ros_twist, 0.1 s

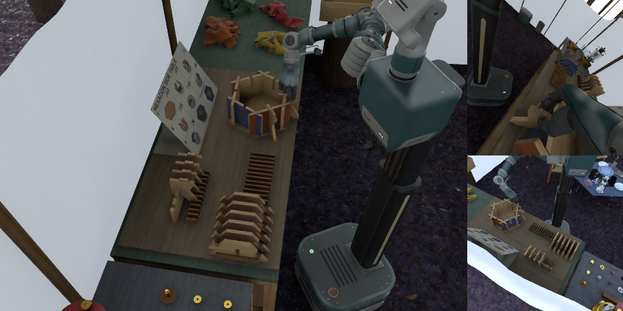R 108 -495 943, 1 3 -100, 49 87 3, 7, tips 15 35 124, 24 57 126, 6 57 125, -10 43 56, -22 42 51. Base. Camera 739 680 2191, -18 -60 -78, -94 34 -4

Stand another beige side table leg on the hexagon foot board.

twist: {linear: {x: 0.000, y: 0.000, z: 0.000}, angular: {x: 0.00, y: 0.00, z: 0.00}}
gripper: {position: 0.000}
thumb: {thumb_x: 0.000, thumb_y: -0.080, thumb_z: 0.020}
index: {index_x: 0.010, index_y: 0.030, index_z: 0.010}
middle: {middle_x: 0.000, middle_y: 0.030, middle_z: 0.010}
ring: {ring_x: 0.000, ring_y: 0.000, ring_z: 0.000}
little: {little_x: 0.000, little_y: 0.000, little_z: 0.000}
cmd_vel: {linear: {x: 0.000, y: 0.000}, angular: {z: 0.00}}
